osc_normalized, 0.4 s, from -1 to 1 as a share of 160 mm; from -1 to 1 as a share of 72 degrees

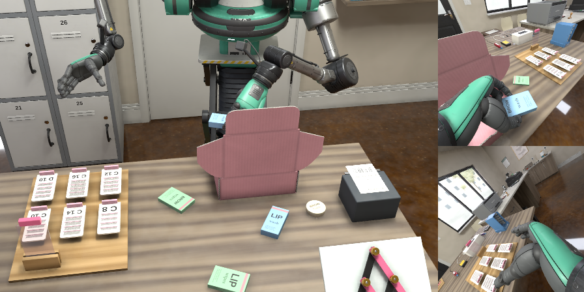R 345 -466 196, 94 25 -25, 25 -97 -3, 96, tips 15 -12 123, 21 106 124, 4 106 125, -13 107 122, -28 104 102. L 469 -31 163, -11 -52 -85, -98 19 0, 26, tips 15 -18 124, 15 -74 125, 6 -45 63, -10 -43 55, -22 -42 51. Base. Camera 1628 -26 937, -80 -2 -60, -3 100 0

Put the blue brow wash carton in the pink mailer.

[0.000, 0.000, 0.000, 0.000, 0.000, 0.000, -0.49, 0.000, 0.000, 0.000, -0.030, 0.000, 0.000, 0.012, -0.383, -0.265, 0.015, -0.415, -0.262, 0.042, -0.383, -0.101, 0.000, 0.000, 0.000, 0.000, 0.000, 0.000, 0.76, 0.000, 0.000, 0.000, 0.000, 0.000, 0.000, 0.000, 0.000, 0.000, 0.000, 0.000, 0.000, 0.000, 0.000, 0.000, 0.002, -0.006, 0.000]
